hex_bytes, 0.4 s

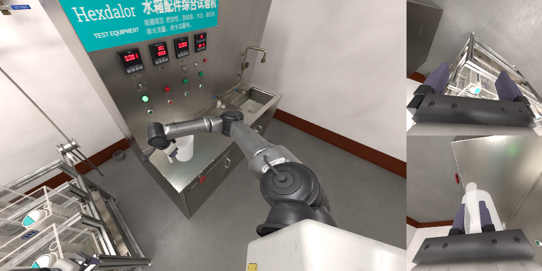R -158 555 400, 16 97 19, -77 0 63, 22. L -361 570 -46, 0 100 0, -32 0 -95, 94. Base. Head -72 47. Camera 1641, 0 73 68, 100 0 0

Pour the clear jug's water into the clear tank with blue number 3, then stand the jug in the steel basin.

800800800800800800FF88008008008008008000007B9782801800800
